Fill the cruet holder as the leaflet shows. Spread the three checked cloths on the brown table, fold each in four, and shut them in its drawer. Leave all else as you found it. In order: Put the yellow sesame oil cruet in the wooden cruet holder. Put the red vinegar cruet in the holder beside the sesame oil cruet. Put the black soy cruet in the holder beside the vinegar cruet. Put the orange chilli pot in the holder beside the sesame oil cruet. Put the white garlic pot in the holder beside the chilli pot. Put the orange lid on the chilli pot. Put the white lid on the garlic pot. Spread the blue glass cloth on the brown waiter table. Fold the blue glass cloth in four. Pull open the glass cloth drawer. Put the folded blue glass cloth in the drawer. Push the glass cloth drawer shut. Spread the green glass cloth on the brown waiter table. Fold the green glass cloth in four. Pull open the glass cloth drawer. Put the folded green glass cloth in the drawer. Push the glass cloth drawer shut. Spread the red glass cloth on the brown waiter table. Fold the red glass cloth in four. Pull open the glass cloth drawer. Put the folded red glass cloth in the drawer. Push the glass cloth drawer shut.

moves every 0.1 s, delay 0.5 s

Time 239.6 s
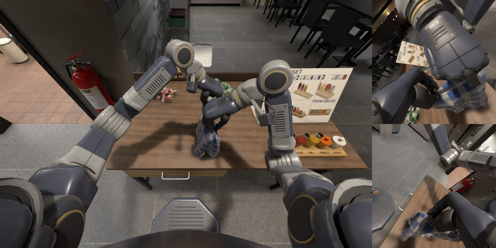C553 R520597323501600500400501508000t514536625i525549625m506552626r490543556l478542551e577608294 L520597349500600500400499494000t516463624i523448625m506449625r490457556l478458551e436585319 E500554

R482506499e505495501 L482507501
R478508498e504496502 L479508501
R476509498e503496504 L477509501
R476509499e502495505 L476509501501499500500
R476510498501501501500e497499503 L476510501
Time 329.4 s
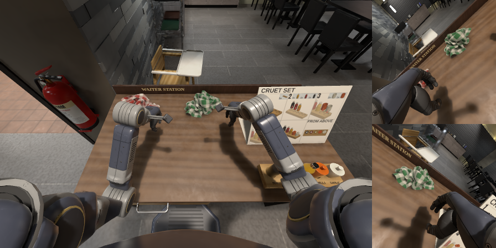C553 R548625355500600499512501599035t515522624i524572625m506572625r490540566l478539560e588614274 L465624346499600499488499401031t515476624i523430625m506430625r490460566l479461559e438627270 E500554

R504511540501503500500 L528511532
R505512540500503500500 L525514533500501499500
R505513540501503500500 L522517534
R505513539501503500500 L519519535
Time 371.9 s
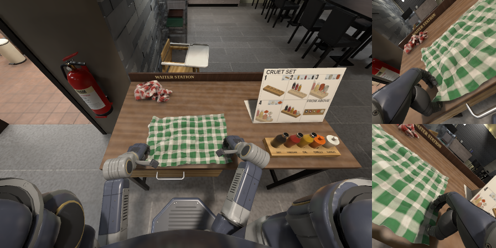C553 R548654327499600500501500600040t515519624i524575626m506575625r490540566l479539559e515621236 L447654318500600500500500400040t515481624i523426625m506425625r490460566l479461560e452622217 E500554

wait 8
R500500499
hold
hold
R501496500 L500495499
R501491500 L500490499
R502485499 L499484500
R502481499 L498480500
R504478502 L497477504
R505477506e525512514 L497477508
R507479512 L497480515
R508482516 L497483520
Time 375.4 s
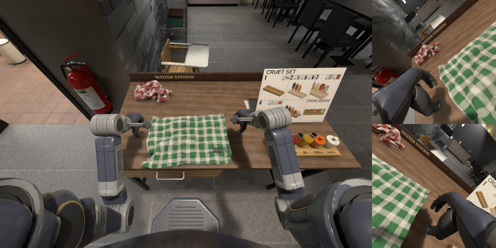C553 R558630346499600500501500600040t515519624i524575626m506575625r490540566l479539559e580622259 L442630342500600500499500400040t515481624i523426625m506425625r490460566l479461560e439630259 E500554

R486516506501498499500 L509518504500497500500
R486518506501497500500e495502498 L510520505500497500500
R488521505500497500500 L508521504500498500500
R491522504500498500500 L506522502500498500500
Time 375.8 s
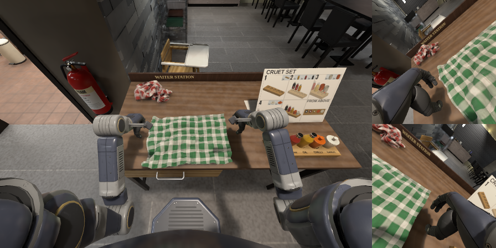C553 R557632347499600500500500600040t515519624i524575626m506575625r490540566l479539559e579623259 L443632343500600500500500400040t515481624i523426625m506425625r490460566l479461560e439630258 E500554

R493523502 L504523501
R496523500 L502523500
R499521500 L501520499
R500518499 L500517499
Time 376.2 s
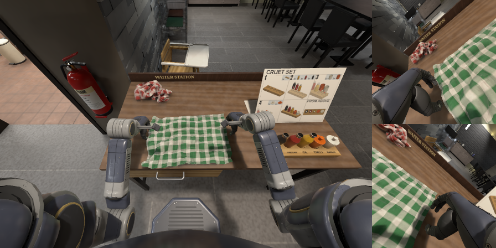C553 R552640350500600500496500600040t515519624i524575626m506575625r490540566l479539559e576624259 L447640345500600500504500400040t515481624i523426625m506425625r490460566l479461560e441630254 E500554

R500513499 L500512499
R500508499 L499507499
L499502499
L500500499
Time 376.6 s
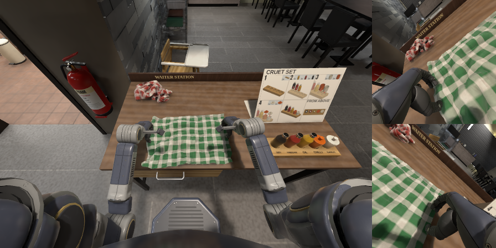C553 R549650351500600500494500600040t515519624i524575626m506575625r490540566l479539559e572626256 L449650345500600499505499400040t515481624i523426625m506425625r490460566l479461560e442630250 E500554

hold
hold
R499500499 L500500499
R500501499 L500502499
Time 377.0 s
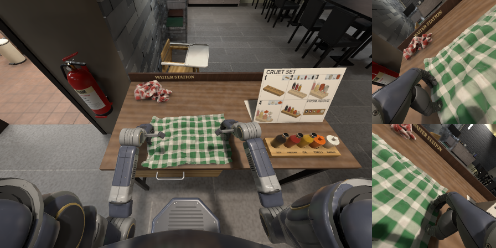C553 R549655351500600500494500600040t515519624i524575626m506575625r490540566l479539559e568627253 L449655345500600500505500400040t515481624i523426625m506425625r490460566l479461560e442630247 E500554

R500501499 L500504499
R500501499 L499504500
L499503499
R500501499 L500503499
L500504499
hold
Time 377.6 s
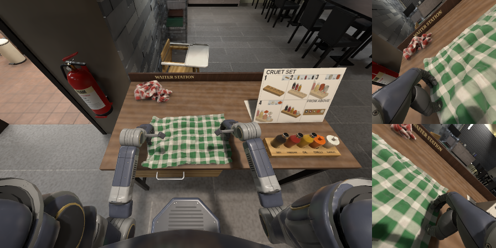C553 R549656351500600500494500600040t515519624i524575626m506575625r490540566l479539559e568628253 L449656345500600500505500400040t515481624i523426625m506425625r490460566l479461560e442630246 E500554

hold
Rt500505500i500494500m500495500 Lt500496500i500504500m500504500
R499501500
Rt500505500i500494500m500495500 Lt500495500
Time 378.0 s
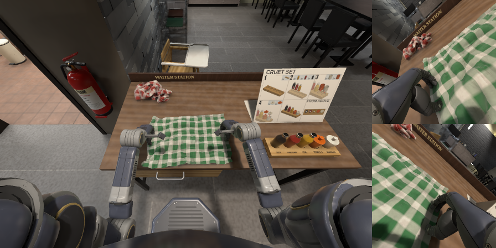C553 R549656351500600500494500600040t515519624i524575626m506575625r490540566l479539559e567628253 L449657346500600500505500400040t515481624i523426625m506426625r490460566l479461560e442630246 E500554

R500501499t500504500i500494500m500495500 L499503498i500504500m500504500
R500502499t500504500i500494500m500495500 Lt501496500
Rt500504500i500494500m500495500 Lt501496500i500504500m500504500
Rt500505500i500494500m500495500 Lt500496500i500504500m500504500
Rt500505500i500494500m500495500 L500504499t500495500i500504500m500504501
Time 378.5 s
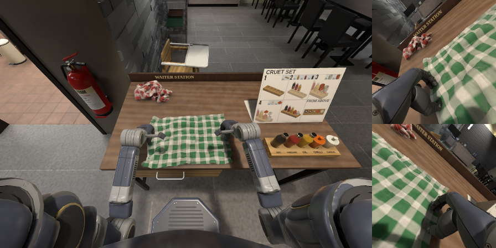C553 R549656352500600500494500600033t515523624i524570626m506571625r490540566l479539559e567628253 L449657346500600500505500400036t514480624i523429625m506429625r490460566l479461560e442630247 E500554

R500501500t500506500i500493500m500495500 Lt500495500i500504500m500504501
Rt500506500i500493500m500495500 Lt501495500i500504500m500504500
Rt500506499i499492499m500495500 L500503498t501495500i500504500m500505500
R499502499t500506500i499492499m500495500 Lt501494500i500504500m500505500
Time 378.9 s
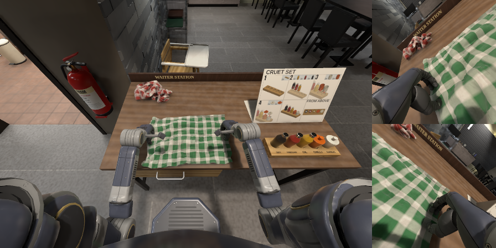C553 R549656352500600500494500600024t515526625i524563626m506565625r490540566l479539559e567628253 L449657346500600500505500400029t515477624i524432625m506433625r490460566l479461560e442630247 E500554

Rt500505500i500493499m500495500 Lt501494500i500505500m500504500
Rt500505500i500495499m500495500 Lt500494500i500505500m500505500
Rt500507500m500495500 L500504499t500494500i500505500m500504500
Rt500503499m500494499 Lt500493500i500505500m500505500
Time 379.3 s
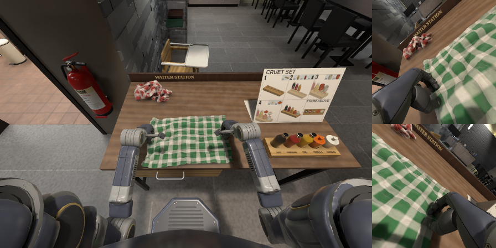C553 R549656352500600500494500600011t515531625i524556626m506559625r490540566l479539559e567628253 L449657346500600500505500400021t514473625i524437625m506438625r490460566l479461560e442630247 E500554

Rt500505499i499497499m500497499 Lt501498499i500505500m500505500
Rt501519493i496491496m499491495r500500499l500500499 Li500506500m500505500
R500503499t503532487i494485494m498486492r500500497l501500497 Li500506499m500505500
Rt505540480i493481491m498482489 Lt501492498i499503499m500502499
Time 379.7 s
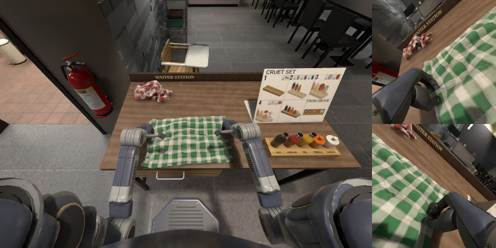C553 R549656352500600500494500600001t515535625i525549625m506553626r490540566l479539559e567628253 L449656346500600500505500400010t515468625i524442625m506444625r490460566l479461560e442630247 E500554

Rr500500497l501501497 Lt503478493i497508496m499507495r500499498l500500498
Rr500500497 Lt504466485i496513493m499512491r500500497
Rl500500498 Lt505463483i495516492m499514491r500500497l501500497
Rr500500497l500500498 Li494514493r500500497
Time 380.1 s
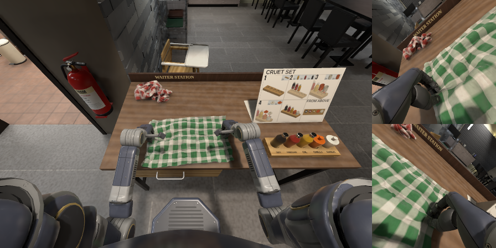C553 R549656352500600501494499600000t515535626i525549625m506552626r490540566l479539559e567628253 L449656346500600500505500400003t514467625i524447626m506449625r490460566l479461560e442630247 E500554

Rl500500498 L499504499r500500497l501499497
Rr500501497l500501498 Lt506466483m499515491r500500497
Rl500501498 Li494513494r500500497l500500498
R500503500 L500505499r500500497l500500498
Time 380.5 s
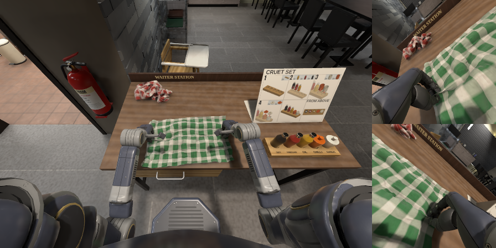C553 R549656352500600500494500600000t514536625i524547625m507551626r490540561l479540555e567628253 L449657346500600500505500400000t514465624i525451625m505452624r490460564l479461558e442630247 E500554

Rr499501499l500501499 Lt506465483i494515493l500500498
Li496517492r500499498l500499498
Rr500501499 L499505499m498516491
Rr500501499 Ll500499499
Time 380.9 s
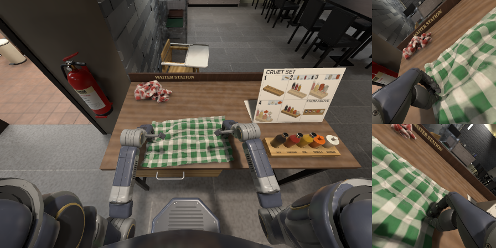C553 R549656352500600500494499600000t514537625i524547625m507551626r490540559l479540553e567628253 L449657346500600500505500400000t513463624i525452624m505451624r490460561l479460555e442630247 E500554

L500504498r499499499l500499499
hold
Lr499498499
hold
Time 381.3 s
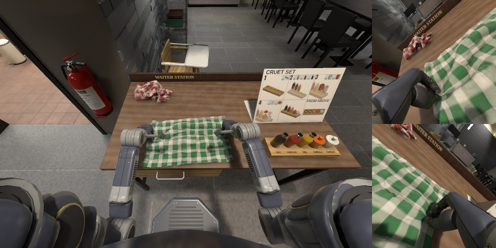C553 R549656352500600501494499600000t514537625i524547625m507551626r490542557l478542551e567628253 L449657346500600500505501400000t514463624i524451625m506451624r491460558l479460552e442630247 E500554

L500505499
hold
Lt506464482
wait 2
R500499500 L500501499
R501495500 L500497499
R501489500500501500500 L499491500500501500500
R500483498 L499484500
R500479498 L499479500500501500500
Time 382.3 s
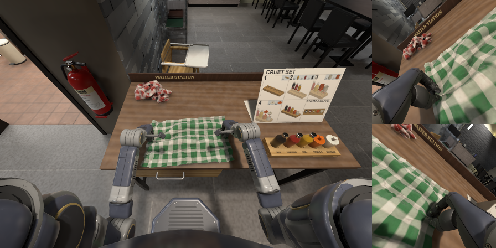C553 R549656352500600501494499600000t514537625i524547625m507551626r490543556l478542551e567628253 L449657346500600500505500400000t513463624i523451625m506451624r490457556l478458551e442630247 E500554

R500478499500501500500 L500477501
R500477499 L499476503500501500500
R500477499500501500500 L499476503
R501477500 L499477502500501500500
